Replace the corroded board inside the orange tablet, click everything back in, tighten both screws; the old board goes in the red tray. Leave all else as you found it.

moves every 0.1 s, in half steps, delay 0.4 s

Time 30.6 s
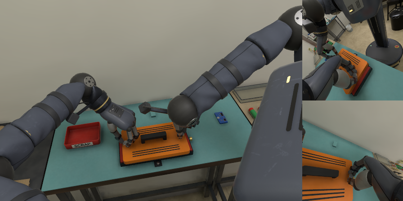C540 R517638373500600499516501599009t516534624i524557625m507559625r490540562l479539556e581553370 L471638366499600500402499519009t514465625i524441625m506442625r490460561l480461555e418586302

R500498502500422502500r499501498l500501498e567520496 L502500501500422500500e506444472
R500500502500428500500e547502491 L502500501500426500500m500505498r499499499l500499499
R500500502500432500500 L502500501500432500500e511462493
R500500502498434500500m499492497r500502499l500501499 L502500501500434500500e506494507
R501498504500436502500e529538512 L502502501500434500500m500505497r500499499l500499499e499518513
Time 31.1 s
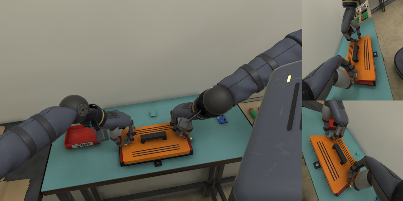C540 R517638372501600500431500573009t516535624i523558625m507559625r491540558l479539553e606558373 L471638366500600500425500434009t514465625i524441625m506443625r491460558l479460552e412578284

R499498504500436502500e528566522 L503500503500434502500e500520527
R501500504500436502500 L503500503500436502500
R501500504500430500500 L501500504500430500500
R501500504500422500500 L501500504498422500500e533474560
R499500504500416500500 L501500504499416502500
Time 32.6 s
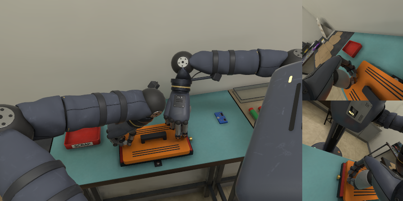C540 R517638373499600500478500402008t516535625i523558625m506559626r490542556l478542551e593587383 L471638366501600501597499476009t513465625i524441625m506441625r490458556l478458551e435565315

R498502499501498498500
hold
Rt498509497i500496499m500494498 Lt504489497i499506498m500505498
Rt499503499i500499499m500498499 Lt501497499i500502499m500501499
R498500499500502498500t500499500i500501500m500501500 L498500500498504500500t500501500i500499500m500499500
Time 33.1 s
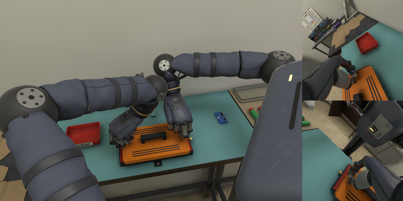C540 R517638373499600500532501405008t515535624i524558625m506559625r490542556l478542551e582587382 L471638366501600501596499530009t514465624i524441625m506441625r490457556l478458551e444561320

R498500499500506498500t500498500i499502500m500502500 L498500500498508500500t500502500i500497500m500498500
R500502498501518498500t499497500i499503500m500503500 L498500500500518500500t501503500i500496500m500496500
R500502498502554500500t499496500i500504500m500504500 L498500500500554500500t501504500i500495500m500495500
R502500500500588500500t500495500i500506500m500504500r500498503l500500503e577498504 L500500500500588500500t501505499m500495500r500502504l500501501e466486461
R502498501500606500500t500497500i500504500r500498506l501498505 L502498500500604500500r500501504l501502505
R502498500500610500500r500498505l501497506e599486493 L501498498500608502500t501502500r500501507l500501504e442494438
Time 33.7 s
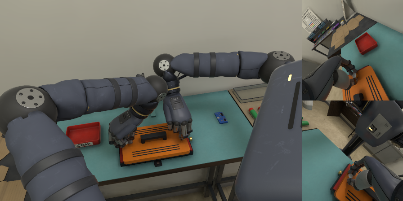C540 R517638373499600500529500404013t515532625i524560625m506561626r490542556l478542551e582588383 L471638366500600500597499525013t513468625i524439625m506440625r490457556l478458551e444561320

R502498500500608500500l500499503 L500498498502608500500r500501505l500501503
R502498500500608500500r500500502l500500502e590470481 L500500498502606500500r500501505l501502503e430516420
R500500498499604502500r500500502l500500502e576458476 L500500500500602500500t500499500r500500502
R500500498499598502500r500500502l501499503e555434471 L500500500500598500500m501500500r500500502l501501502
R501500498500586502500r500500502l500500501 L498498500502586500500
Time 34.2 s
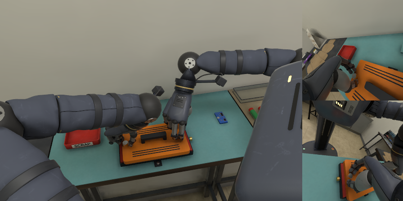C540 R517638373501600501448501415023t515528625i524566625m506566626r490540562l479540556e601587383 L471638366500600500584500445024t515473624i524434625m506434625r490459562l478460555e434559309

R501498498500572500500r500500502l500500501e512422471 L496500499501572498500l500499501
R500498498500564500500 L498500500501564498500
R500500500500562500500 L499500502500562500500l500499501e485514473
R502500500500562500500e484456483 L498500500500560500500
R502500500500560500500e490498502 L498500500502558500500l500500501
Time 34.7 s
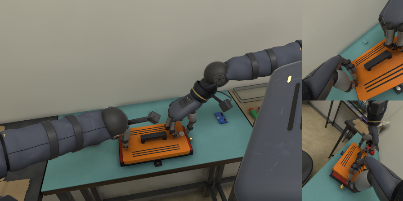C540 R517638373500600500401500485023t515528625i524566625m506566626r490540565l478539559e617573377 L471638366500600500511500401023t515472624i524434625m507434625r490460566l479462558e418565290

R500500500500562500500e486514511 L500500500500560500500e486536493
R499500502500566500500 L500500502500564500500
R499500502500570500500 L498502500500570500500
R498498500500572500500e441478502 L498500500500574500500
R500500498500584500500 L500500500500584500500
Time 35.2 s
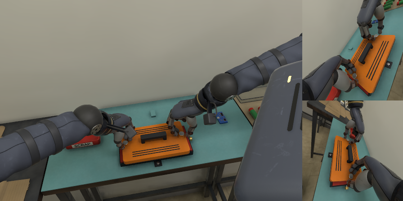C540 R517638372501600500408500540023t515528625i524566625m506566626r490540566l478539560e614560372 L471638366500600500457500410023t515472624i524434625m507434625r490460566l479461559e413570282

R500500500500596500500e402472494 L502500500500596500500
R499502502500604500500 L500502500500604500500
R498500500500606500500e392484485 L500500500500608500500e536518582
R500500498498608499500 L502500500500608500500
R502500500498610499500 L502500501500608500500e556504587
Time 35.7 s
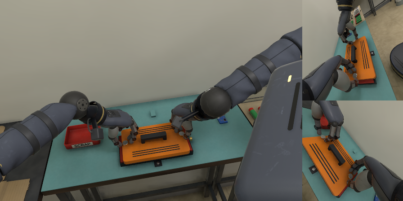C540 R517638373500600500456500590023t515528625i524566625m506566626r490540566l478539560e602557373 L471638366499600500409499458023t515472624i524434625m507434625r490460566l479461560e412581287

R502502500498610499500e423512487 L500502500500608502500
R500502500500606498500 L500500500500608502500
R500500498500588498500 L500500500500590502500
R500500498498564500500 L500500500499564504500e537494536
R500500500500536500500 L500498500499536504500
